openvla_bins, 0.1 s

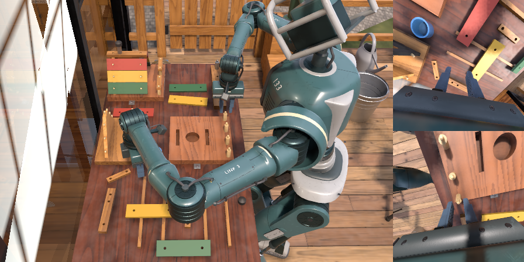R 111 -83 1490, -2 69 72, -100 0 -3, 24. L -179 116 1237, -2 69 72, 29 70 -66, 36. Base. Camera 1098, 2 -69 -72

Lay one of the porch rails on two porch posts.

127 118 127 128 129 130 87 115 127 140 128 121 123 83 128 128 128
